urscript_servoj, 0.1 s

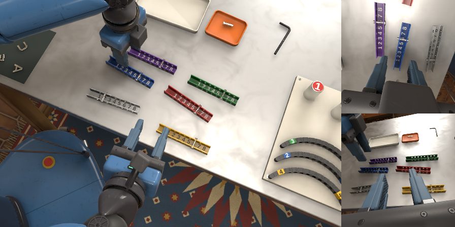R joints 11 -23 114 61 -61 106, 414 -111 144, 64 65 -41, 71 -70 0, 40. L joints -17 8 98 0 -107 -40, 451 95 95, 0 0 -100, -84 -54 0, 40. Torso joints 767. Camera 346 -296 792, 17 29 -94, 90 -44 3
servoj([0.1988, -0.4080, 1.9881, 1.0669, -1.0596, 1.8570]) # right
rq_move(145) # right
servoj([-0.3036, 0.1418, 1.7116, 0.0033, -1.8626, -0.6957]) # left
rq_move(147) # left
set_torso([0.767])

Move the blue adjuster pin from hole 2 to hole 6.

servoj([0.2155, -0.4152, 2.0079, 1.0673, -1.0819, 1.8591]) # right
servoj([-0.3042, 0.1496, 1.7308, 0.0033, -1.8922, -0.6949]) # left
